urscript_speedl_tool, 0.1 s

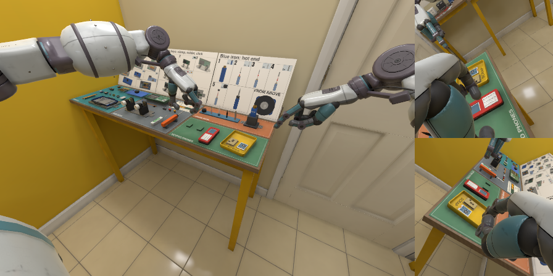R 319 294 443, -10 99 5, -87 -11 49, 0, tips 44 96 117, 40 136 150, 7 50 80. L -87 279 562, 0 100 0, -88 0 48, 31, tips 25 -23 134, 25 -93 136, 9 -54 92. Camera 398, 0 59 81, 100 0 0

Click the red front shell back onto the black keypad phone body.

speedl(in_tool([0.000, 0.000, 0.000, 0.00, 0.00, 0.00]), a=5) # right
rq_move(255) # right
set_thumb([0.000, 0.000, 0.000]) # right
set_index([0.000, 0.000, 0.000]) # right
set_middle([0.000, 0.000, 0.000]) # right
speedl(in_tool([0.000, 0.000, 0.000, 0.00, 0.00, 0.00]), a=5) # left
rq_move(190) # left
set_thumb([0.000, 0.000, 0.000]) # left
set_index([0.000, 0.000, 0.000]) # left
set_middle([0.000, 0.000, 0.000]) # left
